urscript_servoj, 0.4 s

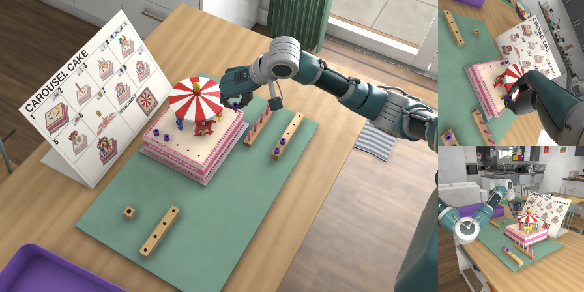R joints 32 36 -18 103 40 -83 -10, 588 -228 211, 9 -19 -98, 87 50 -2, 2, tips 16 36 124, 16 61 125, 7 45 63, -10 42 56, -22 41 51. Torso joints 785. Base. Camera 225 450 1143, 29 -48 -82, -86 -52 0
servoj([0.5561, 0.6344, -0.3070, 1.8046, 0.7037, -1.4492, -0.1775])
rq_move(250)
set_thumb([0.016, 0.036, 0.124])
set_index([0.016, 0.061, 0.125])
set_middle([0.007, 0.045, 0.063])
set_ring([-0.010, 0.042, 0.056])
set_little([-0.022, 0.041, 0.051])
set_torso([0.785])
set_base([0.000, 0.000, 0.0000])

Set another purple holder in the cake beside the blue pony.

servoj([0.8178, 0.4616, -0.4475, 1.5103, 0.7635, -1.4125, -0.3931])
rq_move(255)
set_thumb([0.016, 0.046, 0.120])
set_index([0.017, 0.050, 0.122])
set_ring([-0.010, 0.041, 0.057])
set_little([-0.021, 0.041, 0.052])
